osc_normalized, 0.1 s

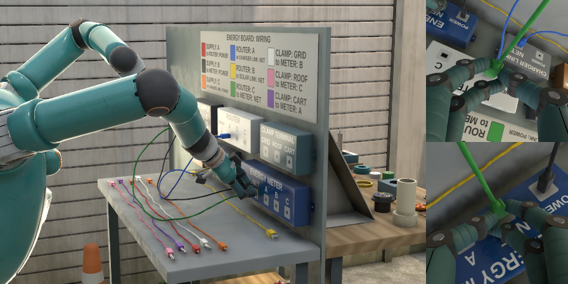R 648 -132 76, 69 22 -69, 20 86 47, 0, tips 0 -8 142, 12 15 147, -12 -8 141. L 524 45 245, 67 1 -74, -30 92 -26, 0, tips 0 9 145, 12 -15 147, -12 3 142. Base. Camera 27 -1535 510, 34 92 -19, 94 -35 -1

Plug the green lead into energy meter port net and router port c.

[0.012, 0.001, -0.001, 0.000, 0.000, 0.000, 1.00, 0.000, 0.000, 0.000, 0.000, 0.000, 0.000, 0.000, 0.000, 0.000, 0.000, 0.000, 0.000, 0.000, 0.000, 0.000, 1.00, 0.000, 0.000, 0.000, 0.000, 0.000, 0.000, 0.000, 0.000, 0.000, 0.000, 0.000, 0.000]
